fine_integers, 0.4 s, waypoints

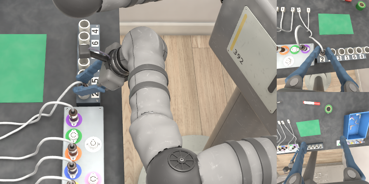R 461 -525 321, 0 0 -100, -38 -93 0, 124. L 404 -228 90, 46 -34 -82, -60 -80 0, 19. Camera 591 301 1097, -27 -39 -88, -89 46 6
46141,-52496,32125,30827,-6046,8,12400,40354,-22766,9013,26838,-8866,8487,1891

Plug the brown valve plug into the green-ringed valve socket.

46145,-52491,32126,30829,-6045,15,12400,41052,-21214,13853,26787,-8873,8625,0
